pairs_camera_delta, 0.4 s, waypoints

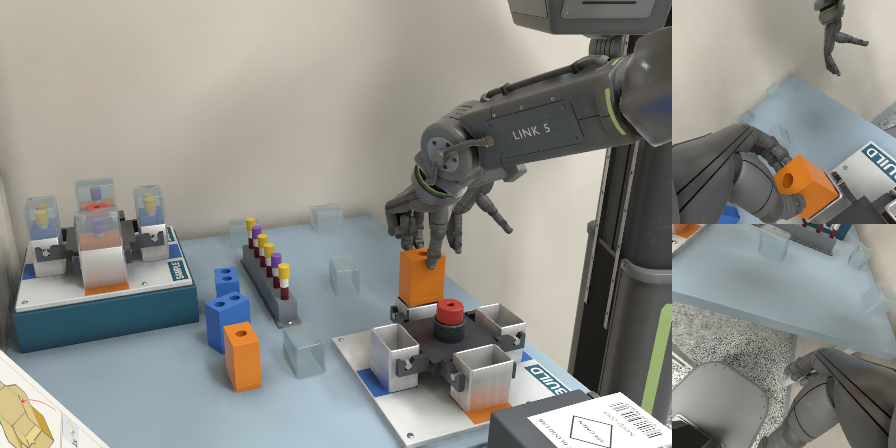R 273 27 1171, 39 92 12, -92 37 14, 81, tips 13 -10 103, 18 89 104, 3 90 105, -11 90 102, -24 88 86. L 113 40 824, 2 93 37, 38 33 -86, 28, tips 12 -18 104, 20 -58 105, 6 -58 105, -9 -35 47, -18 -35 44. Base. Camera 1287, 0 -93 -36

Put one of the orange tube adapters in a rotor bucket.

R: position x=+0 y=+0 z=+0 rotation rx=+0.2 ry=-0.1 rz=+0.2 thumb thumb_x=+0 thumb_y=+0 thumb_z=+0 | L: position x=+0 y=+23 z=+10 grip=-14 thumb thumb_x=+2 thumb_y=-18 thumb_z=-5 index index_x=-1 index_y=+11 index_z=-3 middle middle_x=-1 middle_y=+9 middle_z=-3 ring ring_x=+0 ring_y=+0 ring_z=+0 little little_x=+0 little_y=+0 little_z=+0 | base forward=+0 left=+0 turn_left=+0.0
